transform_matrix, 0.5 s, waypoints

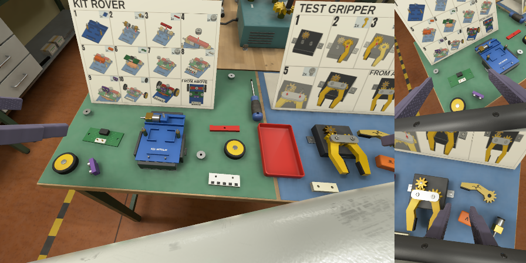R 266 -543 88, 33 -9 -94, -26 -97 0, 42. L 421 250 193, 52 -43 -74, -64 -77 0, 128. Base. Head -11 56. Camera 140 -14 470, 55 -11 -83, -20 -98 0
right matrix: 0.908 -0.262 0.328 0.266 -0.247 -0.965 -0.087 -0.543 0.339 -0.002 -0.941 0.088; gripper: 0.042
left matrix: 0.569 -0.641 0.515 0.421 -0.474 -0.768 -0.431 0.250 0.672 0.001 -0.741 0.193; gripper: 0.128
base: 0.000 0.000 0.000
head: -0.200 0.977

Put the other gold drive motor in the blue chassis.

right matrix: 0.807 -0.539 0.240 0.185 -0.516 -0.842 -0.156 -0.636 0.286 0.002 -0.958 0.087
left matrix: 0.569 -0.640 0.516 0.421 -0.474 -0.768 -0.430 0.250 0.672 0.000 -0.740 0.194
